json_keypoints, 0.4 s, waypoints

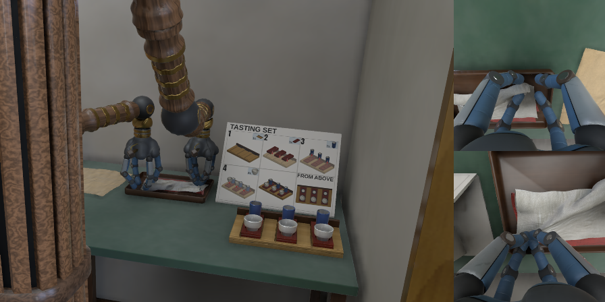R 753 -226 28, 0 0 -100, 71 70 0, 0, tips 0 -8 179, 11 0 180, 0 7 181, -11 0 180. L 627 -39 39, 0 0 -100, -71 70 0, 40, tips 0 30 179, 29 0 179, 0 -30 179, -30 0 179. Base. Camera -776 -558 617, 95 14 -28, 17 -98 6
{"right": {"points": [753.2, -226.3, 148.2, 746.3, -233.1, 28.2, 760.5, -219.0, 28.3], "thumb": [0.0, -8.0, 179.3], "index": [10.6, -0.2, 180.3], "middle": [-0.1, 7.3, 180.7], "ring": [-10.7, -0.5, 180.2]}, "left": {"points": [627.6, -38.2, 159.2, 605.8, -17.3, 39.2, 648.8, -59.9, 39.3], "thumb": [0.0, 29.8, 178.7], "index": [29.1, -0.2, 178.9], "middle": [0.0, -30.3, 178.7], "ring": [-29.8, 0.1, 178.8]}, "base": [0.0, 0.0, 0.000]}

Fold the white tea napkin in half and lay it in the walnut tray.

{"right": {"points": [753.2, -226.2, 146.6, 745.6, -232.4, 26.6, 759.7, -218.3, 26.7], "thumb": [0.0, 21.7, 158.5], "index": [-31.9, 0.1, 145.5], "middle": [-0.2, -35.5, 146.5], "ring": [31.5, -0.1, 146.4]}, "left": {"points": [631.2, -38.4, 178.2, 609.5, -17.5, 58.2, 652.5, -60.1, 58.2], "thumb": [0.0, 29.3, 178.7], "index": [29.3, 0.6, 179.3], "middle": [0.0, -30.5, 178.8], "ring": [-30.0, 0.2, 178.9]}, "base": [0.2, 0.2, 0.001]}
